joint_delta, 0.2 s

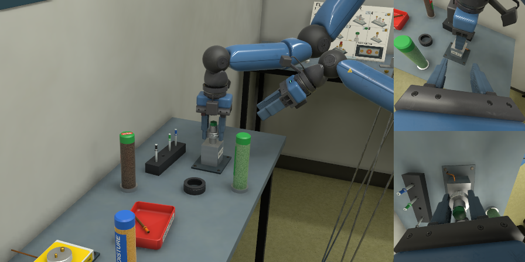R joints -22 32 60 0 -92 -54, 580 -11 93, 0 0 -100, -97 24 0, 37. L joints -43 -13 119 -29 -65 -142, 445 8 177, 76 -11 -64, -14 -99 0, 50. Torso joints 819. Camera 690 1225 651, -5 -91 -40, -100 4 3

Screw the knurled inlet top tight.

R500500502500498500465
